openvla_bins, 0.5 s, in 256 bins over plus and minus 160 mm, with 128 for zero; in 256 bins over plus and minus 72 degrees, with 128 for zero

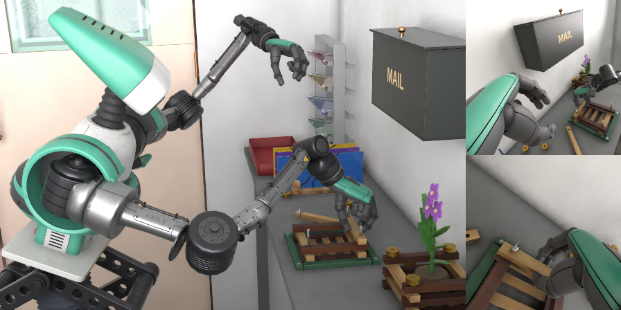R 278 163 1419, 3 95 31, 100 -4 3, 14, tips 16 33 124, 24 62 125, 6 63 126, -10 43 56, -22 42 51. L 147 -203 1627, 6 95 -31, -80 23 55, 32, tips 15 -23 125, 24 -70 126, 6 -70 126, -10 -40 66, -21 -39 60. Base. Camera 641, -4 -96 -29

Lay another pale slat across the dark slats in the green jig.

128 127 128 128 128 128 53 127 120 130 129 134 129 128 133 129 128 128 128 128 128 128 128 128 128 128 128 128 84 128 128 128 128 128 128 128 128 128 128 128 128 128 128 128 128 128 128
